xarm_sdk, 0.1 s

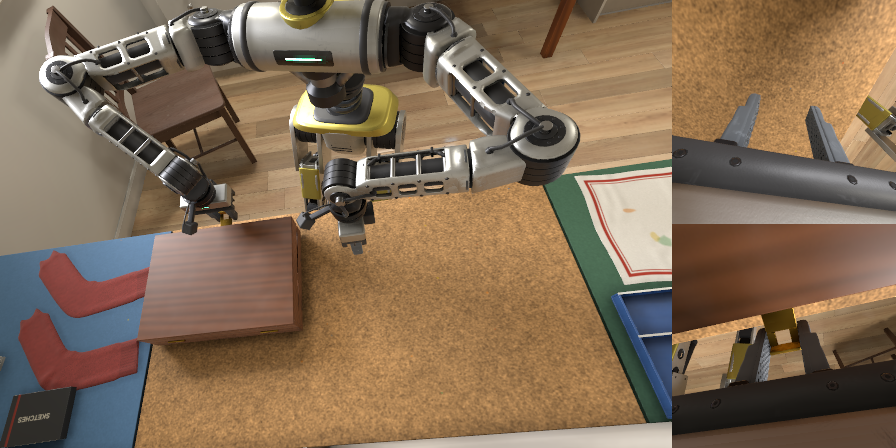R 322 -228 73, -11 -4 -99, 31 -95 0, 30. L 350 127 123, 0 1 -100, -95 -31 0, 51. Base. Camera 655 267 793, -43 -25 -87, -24 96 -16
right.set_servo_cartesian([322.4, -227.8, 73.5, 180.0, 6.7, 17.8])
right.set_gripper_position(231)
left.set_servo_cartesian([349.7, 127.4, 123.4, -179.8, 0.3, -72.0])
left.set_gripper_position(396)
base.move(0.0, 0.0, 0.0)

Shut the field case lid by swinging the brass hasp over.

right.set_servo_cartesian([323.4, -226.5, 57.7, 180.4, 7.7, 17.8])
right.set_gripper_position(209)
left.set_servo_cartesian([349.7, 127.7, 122.5, -179.9, 0.3, -72.0])
